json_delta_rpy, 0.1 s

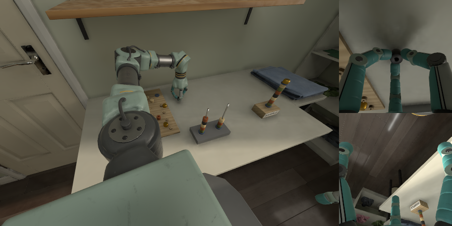R 451 -34 227, 0 0 -100, 0 100 0, 142, tips 0 -82 147, 71 41 147, -71 41 147. L 357 647 27, 0 0 -100, 97 26 0, 17, tips 0 19 145, 14 -8 144, -13 -8 144. Base. Head 67 46. Camera 56 78 550, 26 64 -72, 92 -38 0

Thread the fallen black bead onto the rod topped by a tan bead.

{"left": {"position": {"x": 1.7, "y": -7.1, "z": 13.8}, "grip": 0.02}}
